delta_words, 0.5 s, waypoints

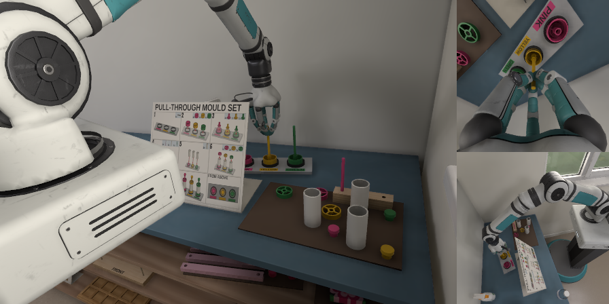R 82 358 892, 4 100 -1, 49 -1 87, 3, tips 0 -8 147, 10 -2 147, 6 9 148, -6 8 148, -8 -2 148. Base. Camera 495, -6 42 90, 99 13 0

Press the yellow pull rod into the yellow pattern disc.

R left 2 down 20 near 4 tipaway 0 open 2t500515491i481506487m487482486r513482486l522507486 B500500500
